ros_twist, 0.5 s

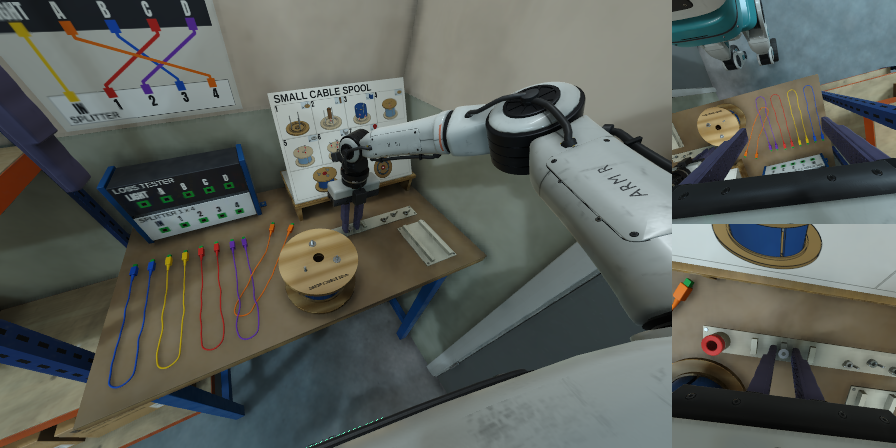R 588 -196 22, 0 0 -100, 12 -99 0, 26. L 380 231 405, 0 0 -100, 0 100 0, 128. Base. Camera 147 -22 518, 67 -19 -72, -28 -96 0

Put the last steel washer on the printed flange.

right_twist: {linear: {x: 0.000, y: 0.000, z: -0.001}, angular: {x: 0.00, y: 0.00, z: 0.00}}
right_gripper: {position: 0.013}
left_twist: {linear: {x: 0.000, y: 0.000, z: 0.000}, angular: {x: 0.00, y: 0.00, z: 0.00}}
left_gripper: {position: 0.128}
cmd_vel: {linear: {x: 0.000, y: 0.000}, angular: {z: 0.000}}
